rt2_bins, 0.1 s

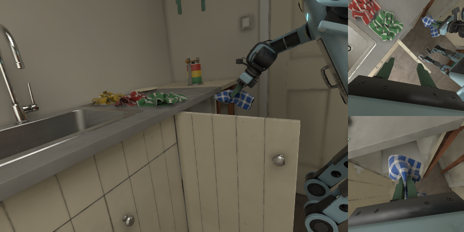R 432 -41 895, 66 -1 -75, -1 -100 0, 8. L 449 289 1226, 14 -23 -96, -88 -48 -1, 61. Base. Camera 157 844 1064, 57 -78 -26, -82 -56 -12

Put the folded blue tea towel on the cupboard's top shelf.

0 128 128 116 128 128 128 243 128 128 128 128 128 128 114 128 128 128
